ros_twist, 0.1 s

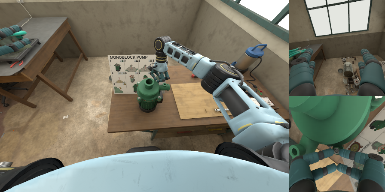R 530 -130 195, -30 2 -95, 80 55 -24, 9, tips 19 -13 110, 19 11 108, -19 8 107, -19 -8 107. L 477 426 527, 100 4 -7, 3 -99 -14, 112, tips 19 66 131, 19 -66 131, -19 -66 131, -19 66 131. Base. Camera 122 -4 674, 53 -4 -84, -8 -100 0

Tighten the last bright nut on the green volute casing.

right_twist: {linear: {x: 0.015, y: 0.022, z: -0.015}, angular: {x: 0.54, y: 0.06, z: 1.74}}
right_gripper: {position: 0.008}
right_thumb: {thumb_x: 0.000, thumb_y: 0.000, thumb_z: 0.000}
right_index: {index_x: 0.000, index_y: -0.006, index_z: 0.010}
right_middle: {middle_x: 0.000, middle_y: 0.000, middle_z: 0.000}
right_ring: {ring_x: 0.000, ring_y: 0.000, ring_z: 0.000}
left_twist: {linear: {x: 0.000, y: 0.000, z: 0.000}, angular: {x: 0.00, y: 0.00, z: 0.00}}
left_gripper: {position: 0.112}
left_thumb: {thumb_x: 0.000, thumb_y: 0.000, thumb_z: 0.000}
left_index: {index_x: 0.000, index_y: 0.000, index_z: 0.000}
left_middle: {middle_x: 0.000, middle_y: 0.000, middle_z: 0.000}
left_ring: {ring_x: 0.000, ring_y: 0.000, ring_z: 0.000}
cmd_vel: {linear: {x: 0.000, y: 0.000}, angular: {z: 0.00}}
